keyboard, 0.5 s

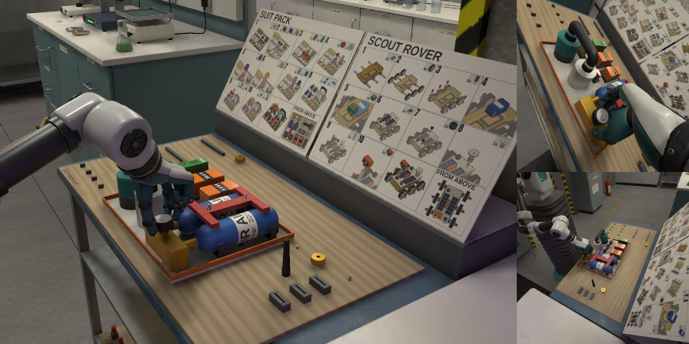R -166 468 826, 1 100 -1, 40 1 91, 42, tips 15 18 124, 24 75 125, 6 75 125, -10 40 66, -21 39 59. Base. Camera 535, 0 42 91, 100 0 0

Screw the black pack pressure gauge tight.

> d1 f1 q51 x1
